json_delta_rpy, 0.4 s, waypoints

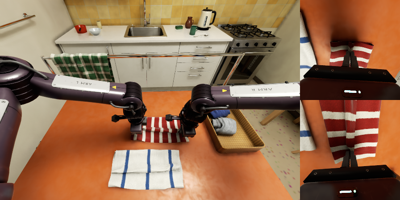R 441 -165 867, 19 0 -98, 98 0 19, 2. L 456 59 866, 19 0 -98, 98 0 19, 2. Base. Head 0 46. Camera 136 -1 1411, 69 0 -72, 0 -100 0

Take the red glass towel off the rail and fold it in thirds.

{"right": {"position": {"x": 3.0, "y": 0.3, "z": 0.1}, "rotation": {"roll": 0.1, "pitch": 5.2, "yaw": 0.0}, "grip": 0.11}, "left": {"position": {"x": 3.2, "y": -0.3, "z": 0.9}, "rotation": {"roll": 0.0, "pitch": 5.8, "yaw": 0.0}, "grip": 0.11}, "base": {"forward": 0.0, "left": -0.2, "turn_left": 0.0}}
